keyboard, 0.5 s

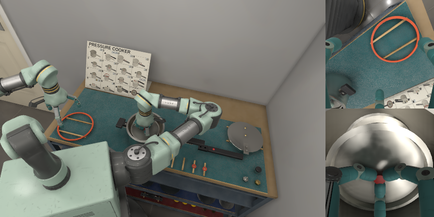R -31 878 587, 0 100 -1, -71 0 -71, 11, tips 0 -14 131, 11 7 132, -12 7 131. L -409 749 582, 0 100 0, -95 0 32, 130, tips 0 73 147, 63 -36 147, -63 -37 147. Base. Camera 976, 5 76 64, 100 -7 0

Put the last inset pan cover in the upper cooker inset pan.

R> z3 thumb 0 -23 18 index 28 19 31 middle -29 16 30
